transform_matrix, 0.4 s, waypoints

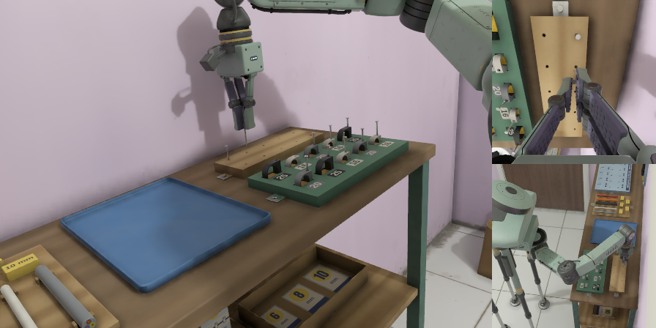R 727 5 87, 0 0 -100, 100 0 0, 5. Base. Camera 150 525 268, 71 -62 -33, -68 -72 -13
matrix: -0.005 1.000 -0.001 0.727 1.000 0.005 -0.001 0.005 -0.001 -0.001 -1.000 0.087; gripper: 0.005
base: 0.000 0.000 0.000

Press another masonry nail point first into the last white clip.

matrix: -0.005 1.000 -0.002 0.647 1.000 0.005 -0.002 0.002 -0.002 -0.002 -1.000 0.091; gripper: 0.000
